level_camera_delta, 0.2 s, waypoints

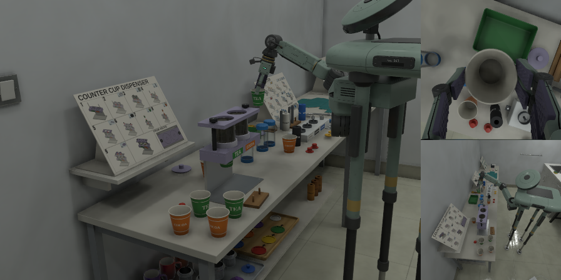R 221 390 2084, -30 95 8, 23 -1 97, 68. Base. Camera 682, -1 29 96, 100 4 0

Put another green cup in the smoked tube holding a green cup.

R474468460499485499499 B500500500
